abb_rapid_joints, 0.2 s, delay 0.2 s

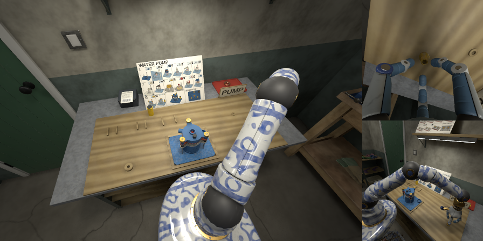R joints 46 46 -10 73 8 61 -55, 414 -447 79, 0 0 -100, 100 -2 0, 40, tips 0 -28 147, 24 14 146, -24 14 146. Torso joints 525. Base. Camera 15 130 705, 62 -17 -77, -26 -97 0
MoveAbsJ [45.9,46.2,-9.7,72.7,8.0,61.5,-55.2], vmax, fine, tool0;
g_MoveTo 39.9;
Set_thumb [0.0,-27.9,146.6];
Set_index [24.3,14.0,146.2];
Set_middle [-24.0,14.2,146.3];
Set_torso [524.8];
Set_base [0.0,0.0,0.0];

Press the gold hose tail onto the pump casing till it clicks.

MoveAbsJ [45.7,47.3,-9.5,73.7,8.1,59.0,-55.0], vmax, fine, tool0;
g_MoveTo 40.3;
Set_thumb [0.0,-28.1,146.7];
Set_index [24.3,14.3,146.6];
Set_middle [-23.9,14.4,146.4];
Set_base [0.0,-0.1,0.0];
